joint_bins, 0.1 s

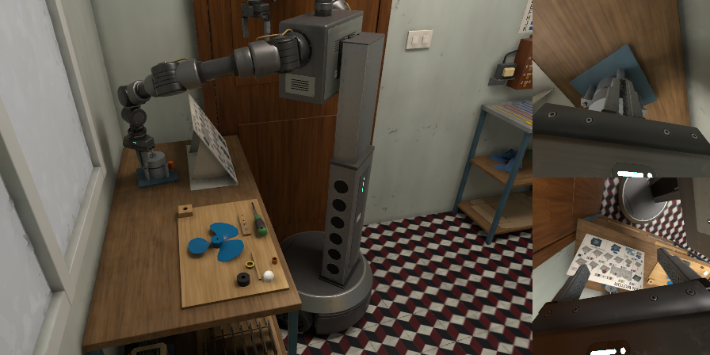R joints 145 -2 -92 109 -62 50 137, 311 45 534, -1 0 -100, -97 24 1, 110. L joints 80 41 -108 54 -65 8 23, 584 483 93, 0 0 -100, 99 12 0, 8. Torso joints 849. Base. Camera -556 1379 842, 45 -73 -52, -85 -52 -2

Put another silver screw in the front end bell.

128 128 128 128 128 128 128 255 128 128 128 128 128 128 128 1 128 128 128 128
